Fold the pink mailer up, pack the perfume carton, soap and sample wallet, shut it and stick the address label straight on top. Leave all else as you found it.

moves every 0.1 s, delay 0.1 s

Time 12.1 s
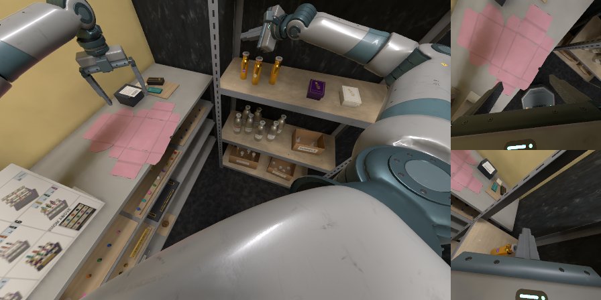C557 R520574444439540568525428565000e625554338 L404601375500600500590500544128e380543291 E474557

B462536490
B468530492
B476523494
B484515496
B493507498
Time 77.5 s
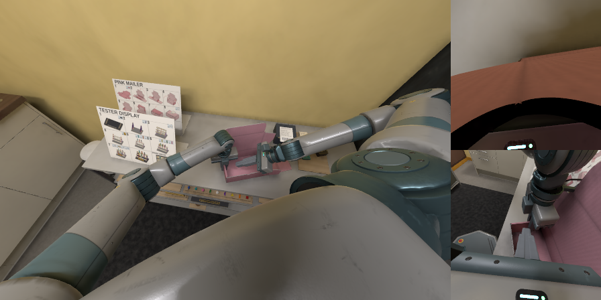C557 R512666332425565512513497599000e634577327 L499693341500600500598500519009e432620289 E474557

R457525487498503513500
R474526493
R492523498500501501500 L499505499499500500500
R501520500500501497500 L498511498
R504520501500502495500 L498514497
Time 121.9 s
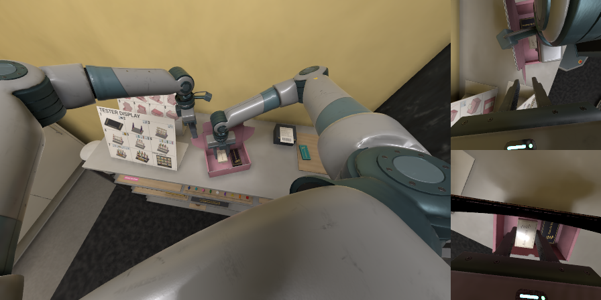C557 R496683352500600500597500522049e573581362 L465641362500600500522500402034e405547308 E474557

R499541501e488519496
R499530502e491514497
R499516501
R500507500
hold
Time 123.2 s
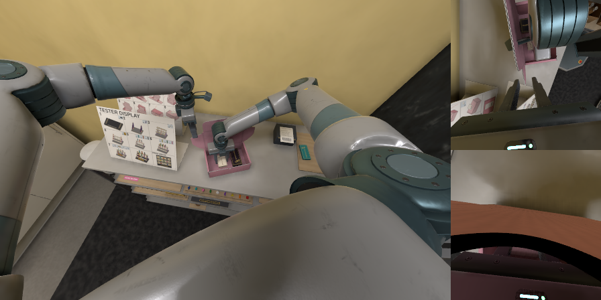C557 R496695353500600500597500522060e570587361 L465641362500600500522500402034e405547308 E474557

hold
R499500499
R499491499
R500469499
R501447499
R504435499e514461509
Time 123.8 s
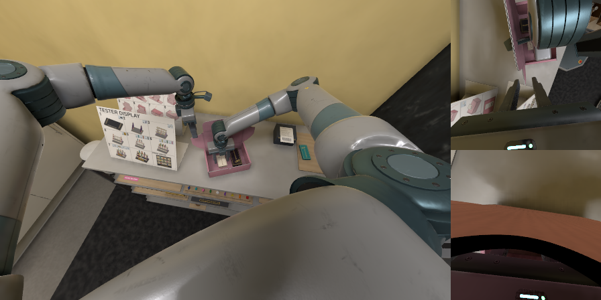C557 R496689353500600500597500522059e573582362 L465641362500600500522500402034e405547308 E474557

R515440500e521461506
R534458502500502499500
R554478504500503499503
R566493505500504500500
R570499506500504500500e566487476
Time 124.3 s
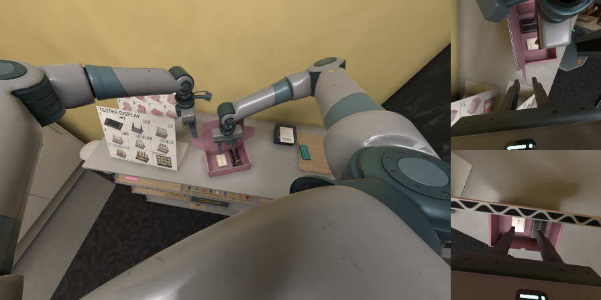C557 R509668355500600501598500520062e591570360 L465641362500600500522500402034e405547308 E474557

R570501506500504500500e561486473
R569501506500504499500
R568501506500504499500
R569501506500504499500
R570501506500504500503
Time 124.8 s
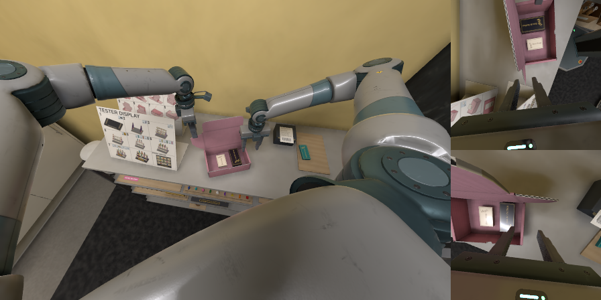C557 R537669358500600500599500515062e613566349 L465641362500600500522500402034e404547308 E474557

R570501506500504500500
R570500506500505500500
R569500506500504499500
R568500506500504499500
R568501506500504499500
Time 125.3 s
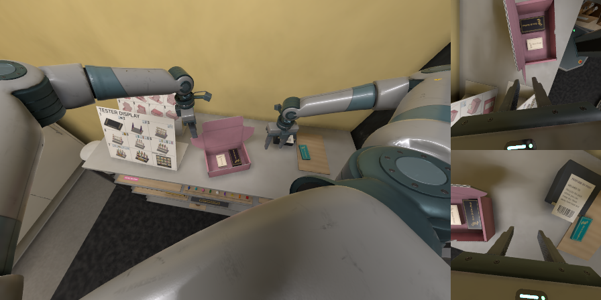C557 R571669362500600500600500508065e638559326 L464641362500600500522500402034e404547308 E474557

R569501506500504499500
R570502506500504499503
R569504507501504500500
R568509508501505500500
R566517509501505500500
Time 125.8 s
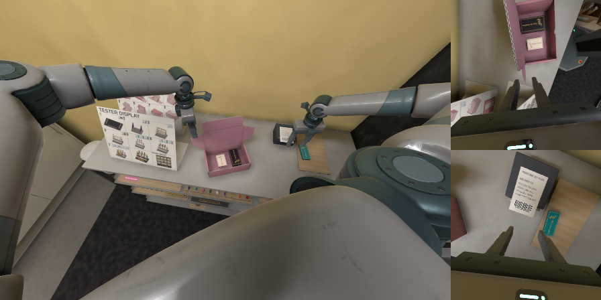C557 R599670365500600500600500502068e647554314 L464641362500600500522500402034e404547308 E474557

R556519508500504499500
R535514505
hold
hold
hold
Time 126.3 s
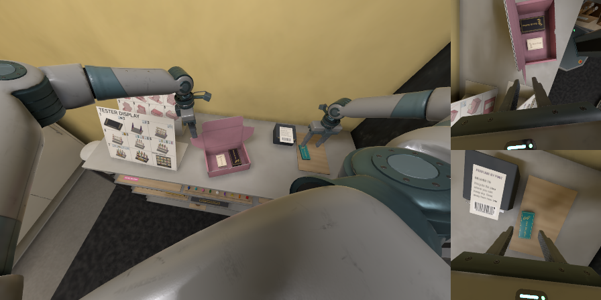C557 R619676368500600500600500497068e649553310 L464641362500600500522500402034e404547308 E474557

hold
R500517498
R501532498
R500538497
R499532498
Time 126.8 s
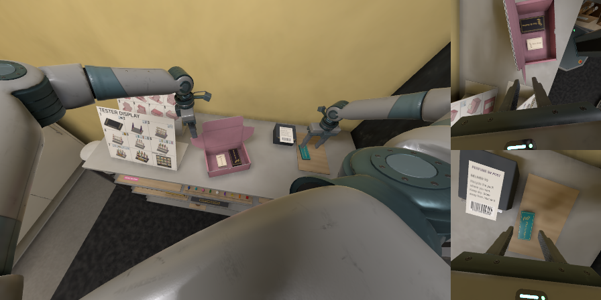C557 R620682368500600500600500497068e646556315 L464641362500600500522500402034e404547308 E474557

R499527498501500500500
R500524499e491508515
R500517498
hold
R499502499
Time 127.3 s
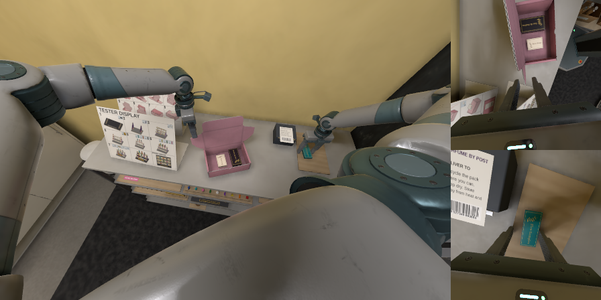C557 R620693368500600500600500497068e643560319 L464641362500600500522500402034e404547308 E474557

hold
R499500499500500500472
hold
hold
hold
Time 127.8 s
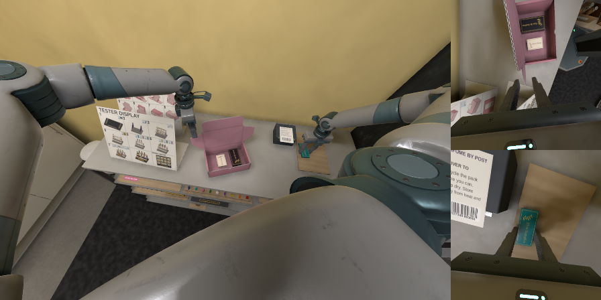C557 R620693368500600500600500497044e643560320 L464641362500600500522500402034e404547308 E474557

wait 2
R499475498
R497450498
R489435497
R476438495500498500500
R457456493500497500500
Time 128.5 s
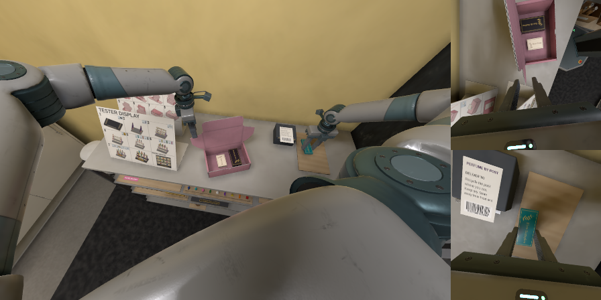C557 R619680368500600501600500497044e648555312 L464641362500600500522500402034e404547308 E474557

R441475493499496500500
R430491492499495500500
R427497492499494500500
R427499491500494501500
R427499490500495501500e473509541
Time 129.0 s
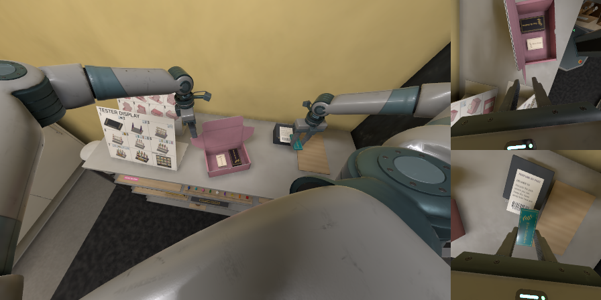C557 R591668365501600500600499504044e644556318 L464641362500600500522500402034e404547308 E474557

R428500490500495501500
R428499491500495500500
R428500491500495500500
R427500490500495501500
R427500490500495501500
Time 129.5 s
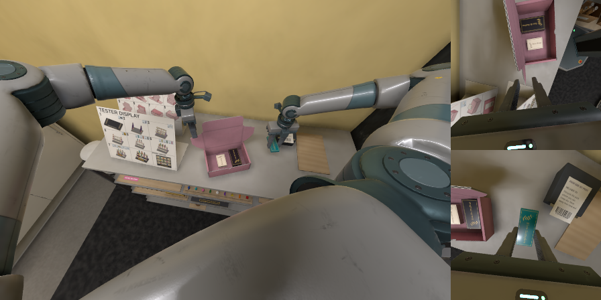C557 R559668361501600500599499512044e627561338 L464641362500600500522500402034e404547308 E474557

R427499490500495501500e445512543
R428499490500495500500e441510542
R429501491500495500500e438512538
R435509492500495500500e441516531
R445517492500496501500e447518523
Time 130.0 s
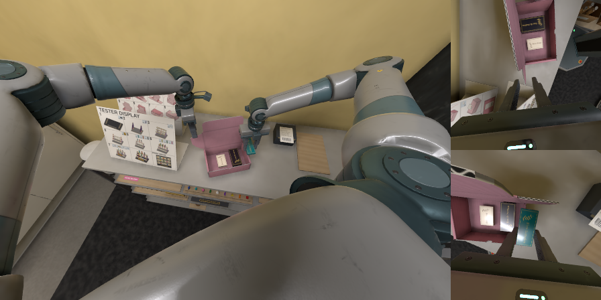C557 R527668358501600500598499520044e602567355 L465641362500600500522500402034e405547308 E474557

R465516494
R484509496
hold
hold
R500500499
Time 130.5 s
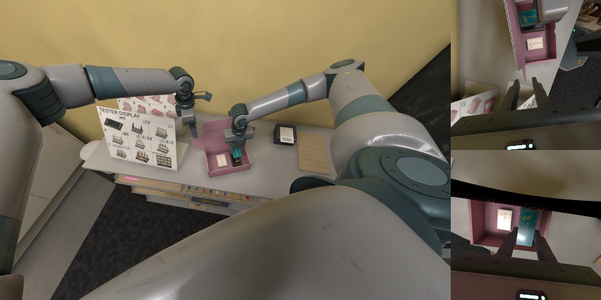C557 R516672356500600500598500522044e594571359 L465641362500600500522500402034e405547308 E474557

R499504499
R499521501500499499500
R499539502
R500544503
R499536503
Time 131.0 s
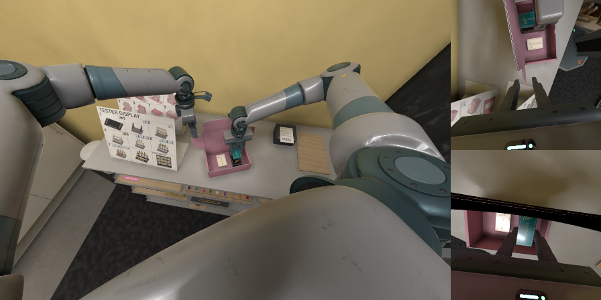C557 R516681357501600499597500523044e591577358 L465641362500600500522500402034e405547308 E474557

R499521502e493509500
R499509500e495503501
Re497498502
hold
R499501499501500500500
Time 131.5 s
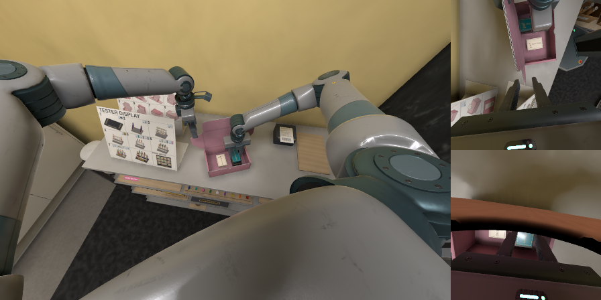C557 R516688358501600500597500523044e589579359 L465641362500600500522500402034e405547308 E474557

hold
hold
R500501499501500500511
hold
hold
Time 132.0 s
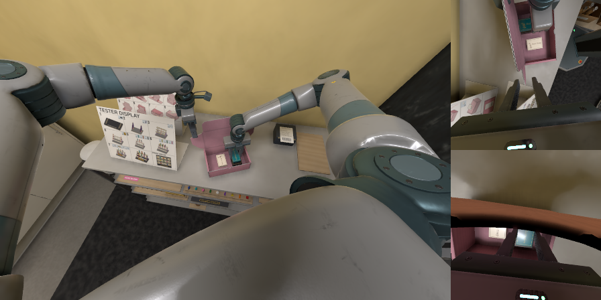C557 R516688358500600500597499523055e589579358 L465641362500600500522500402034e405547308 E474557

R499500498500500500500
R499496498
R499474499
R500449498500499500500
R503434493500492500497e517463502
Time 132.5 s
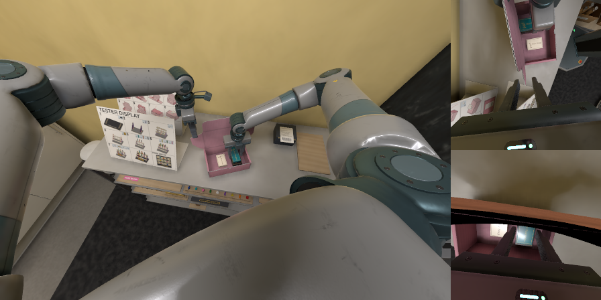C557 R516680358500600500597500523055e591575358 L465641362500600500522500402034e405547308 E474557

R506433486500484500500e518460501
R511443481499474500497
R515453481498467500495
R521462489498463500500
R527467499498461500496
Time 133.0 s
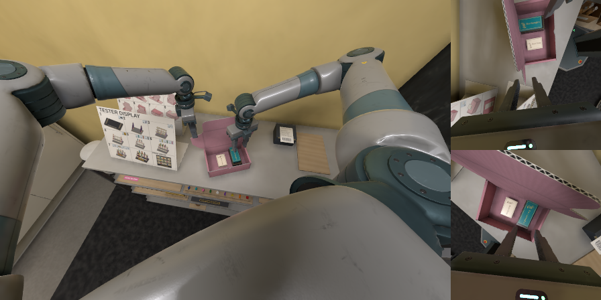C557 R521655352499600499581501558047e601560357 L465641362500600500522500402034e405547308 E474557

R531469508498461500500
R533471514499462500497
R529474521499462500500e526479485
R523479527499462500497
R511487535499461500500
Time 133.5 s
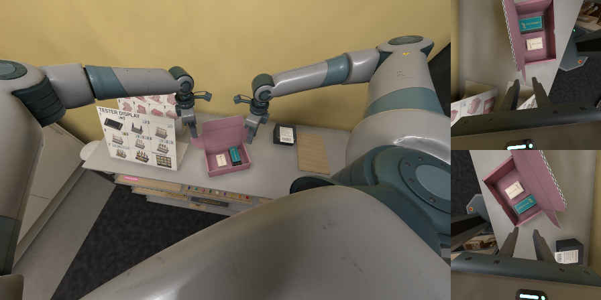C557 R534643360500600497535503594037e614551350 L465641362500600500522500402034e404547308 E474557

R502493541499461500497
R495497546499461500500
R493499545499463500500
R494499531500474500500
R497500514
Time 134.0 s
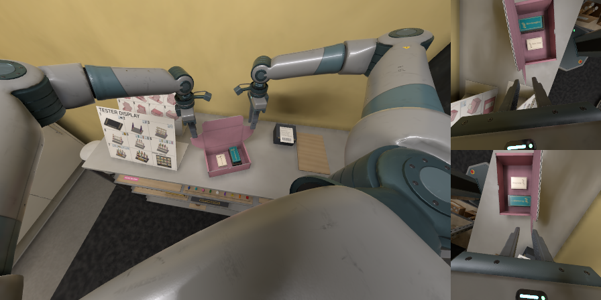C557 R533641378501600494480506598034e609550353 L465641362500600500522500402034e405547308 E474557

hold
hold
hold
R499500499
hold
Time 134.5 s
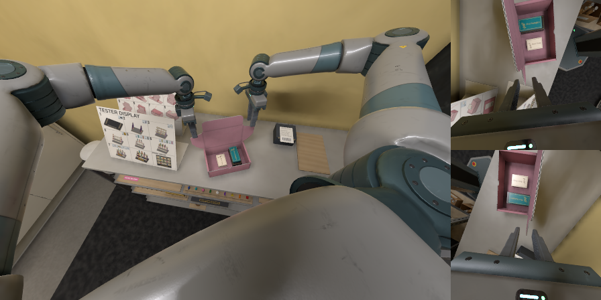C557 R533641379501600495477505597034e609550353 L465641362500600500522500402034e404547308 E474557

hold
R499500499
hold
hold
R499513499500502500500e495502503 L500512501498499499500
R499524499500503500500e493505504 L500524504496499499500
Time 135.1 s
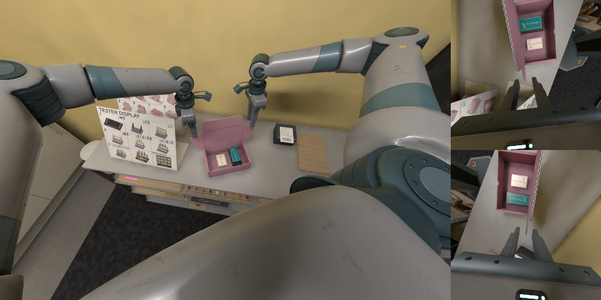C557 R533641379501600495477505597034e609550353 L465641362500600500522500402034e404547308 E474557

R500530499 L500530503496499499500
R500526499 L500527501
R500522498 L500522498
R500519497501500500500 L500519497
R500513497 L500513497
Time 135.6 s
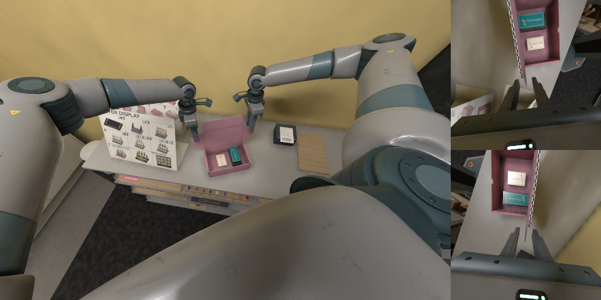C557 R533653379501600495480505598034e606554354 L465653363501600495523495403034e408556309 E474557

hold
L500502499
R500501499500500500488 L500501499500500500488
hold
hold
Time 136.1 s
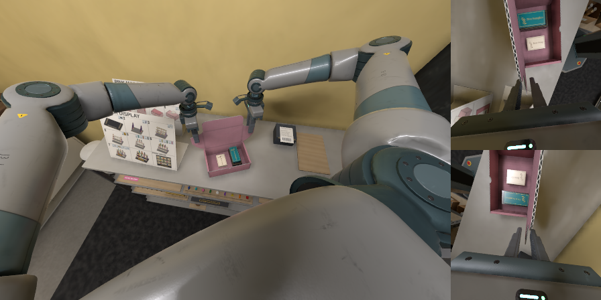C557 R533655379501600496480505598022e606555355 L465655363501600496523495403022e408558309 E474557

hold
R499500498500500500478 L500500498500500500478
hold
hold
hold
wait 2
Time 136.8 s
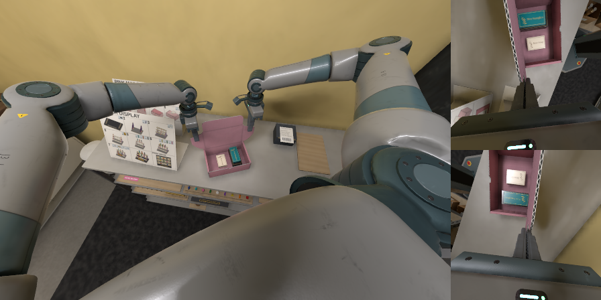C557 R533655379501600496480505598002e606555355 L465655363501600496523495403002e408558309 E474557

R500500496501507500500 L500500496500491500500
R500500493501515500500 L502500492501482501500
R500500489502525500500 L504500489502471501500e498493500
R500500485504533500500 L506500486503465501500e496491499
R499501481506540501500 L508500483505460501500e496488499
